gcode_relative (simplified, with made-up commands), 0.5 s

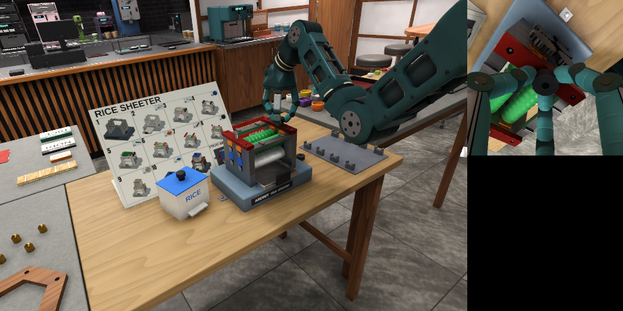R 494 -298 993, 1 1 -100, -95 31 -1, 22, tips 0 -20 151, 17 10 151, -16 9 151. Base. Camera 224 445 1311, 44 -75 -48, -88 -47 -7

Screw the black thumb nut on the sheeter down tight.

G91 G1 X0.2 Y0.0 Z-0.1 A0.0 B0.0 C-4.0 S7.2
M100 (thumb) 0.0 0.2 -1.0
M100 (index) 1.1 0.5 -0.1
